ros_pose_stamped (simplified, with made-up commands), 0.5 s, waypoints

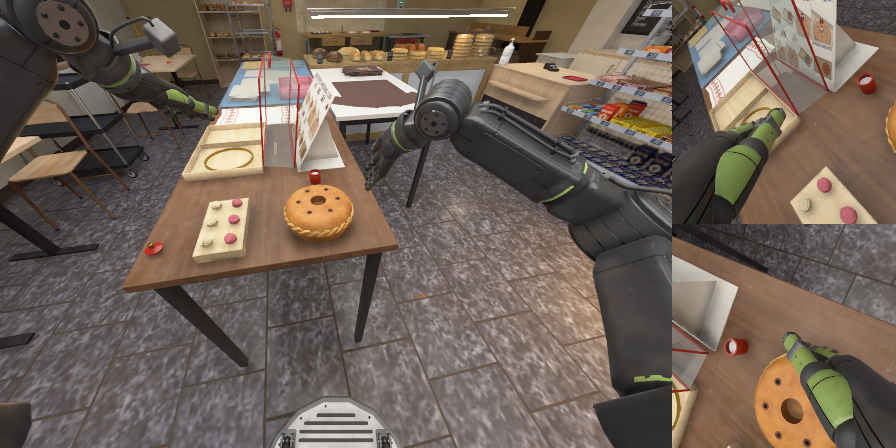R 579 -25 235, 32 90 -29, 45 -41 -79, 28, tips 56 104 74, 26 141 101, 5 154 102, -17 145 98, -40 121 88. L 527 287 281, 0 0 -100, -100 0 0, 28, tips 56 -104 74, 27 -140 101, 4 -154 102, -18 -145 97, -39 -121 88. Base. Camera 105 1 479, 71 0 -70, 0 -100 0
right_pose: {position: {x: 0.5792, y: -0.0249, z: 0.2351}, orientation: {x: -0.796, y: -0.104, z: -0.268, w: 0.533}}
right_gripper: {position: 0.0281}
right_thumb: {thumb_x: 0.0557, thumb_y: 0.1041, thumb_z: 0.0742}
right_index: {index_x: 0.0260, index_y: 0.1405, index_z: 0.1007}
right_middle: {middle_x: 0.0047, middle_y: 0.1538, middle_z: 0.1018}
right_ring: {ring_x: -0.0174, ring_y: 0.1447, ring_z: 0.0979}
right_little: {little_x: -0.0396, little_y: 0.1211, little_z: 0.0877}
left_pose: {position: {x: 0.5267, y: 0.2867, z: 0.2814}, orientation: {x: 0.707, y: -0.707, z: 0.000, w: 0.001}}
left_gripper: {position: 0.0281}
left_thumb: {thumb_x: 0.0556, thumb_y: -0.1040, thumb_z: 0.0744}
left_index: {index_x: 0.0266, index_y: -0.1404, index_z: 0.1009}
left_middle: {middle_x: 0.0038, middle_y: -0.1537, middle_z: 0.1022}
left_ring: {ring_x: -0.0177, ring_y: -0.1446, ring_z: 0.0972}
left_little: {little_x: -0.0394, little_y: -0.1207, little_z: 0.0881}
base: {forward: 0.0000, left: 0.0000, turn_left: 0.000}

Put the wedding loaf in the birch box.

right_pose: {position: {x: 0.5796, y: -0.0253, z: 0.2348}, orientation: {x: -0.796, y: -0.104, z: -0.268, w: 0.533}}
right_gripper: {position: 0.0285}
right_thumb: {thumb_x: 0.0558, thumb_y: 0.1046, thumb_z: 0.0744}
right_index: {index_x: 0.0268, index_y: 0.1423, index_z: 0.0977}
right_middle: {middle_x: 0.0048, middle_y: 0.1538, middle_z: 0.1018}
right_ring: {ring_x: -0.0173, ring_y: 0.1449, ring_z: 0.0978}
right_little: {little_x: -0.0394, little_y: 0.1225, little_z: 0.0859}
left_pose: {position: {x: 0.5486, y: 0.2386, z: 0.2671}, orientation: {x: 0.796, y: -0.565, z: 0.086, w: 0.201}}
left_thumb: {thumb_x: 0.0554, thumb_y: -0.1041, thumb_z: 0.0743}
left_index: {index_x: 0.0270, index_y: -0.1433, index_z: 0.0970}
left_middle: {middle_x: 0.0038, middle_y: -0.1538, middle_z: 0.1023}
left_ring: {ring_x: -0.0177, ring_y: -0.1446, ring_z: 0.0973}
left_little: {little_x: -0.0394, little_y: -0.1226, little_z: 0.0859}
